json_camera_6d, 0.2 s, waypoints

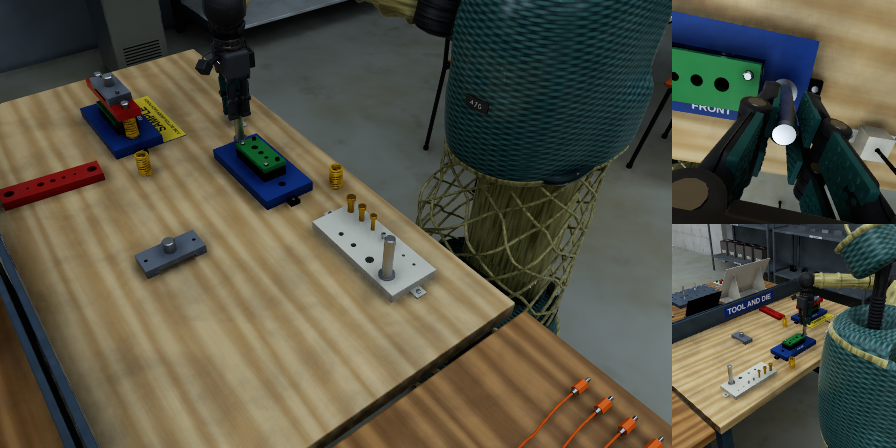R -225 -263 1308, -1 75 67, -51 -58 64, 17. Base. Camera 1632, 1 -74 -67
{"arm": {"position": [-0.225, -0.263, 1.308], "rotation": [-0.859, 0.334, -0.389, -0.512, -0.578, 0.636], "gripper": 0.017}, "base": [0.000, 0.000, 0.000]}

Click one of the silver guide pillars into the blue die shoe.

{"arm": {"position": [-0.224, -0.260, 1.310], "rotation": [-0.859, 0.332, -0.390, -0.512, -0.586, 0.628], "gripper": 0.000}, "base": [0.000, 0.000, 0.000]}
